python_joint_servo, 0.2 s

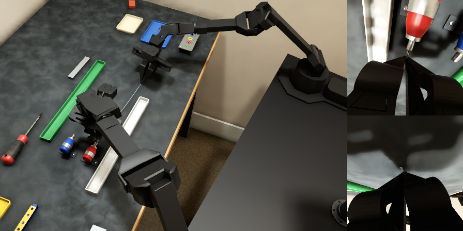R joints 28 53 49 35 59 -85, 579 -82 16, 8 60 -80, -98 -10 -17, 0. L joints 26 40 61 7 75 -55, 542 208 42, 2 -13 -99, 98 18 -1, 2. Camera 110 653 924, 25 -57 -78, -86 -50 9
right.servo_j([0.486, 0.928, 0.857, 0.611, 1.036, -1.479])
right.gripper.move(0.000)
left.servo_j([0.455, 0.700, 1.063, 0.117, 1.306, -0.958])
left.gripper.move(0.002)

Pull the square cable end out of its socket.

right.servo_j([0.485, 0.925, 0.860, 0.614, 1.032, -1.482])
left.gripper.move(0.000)
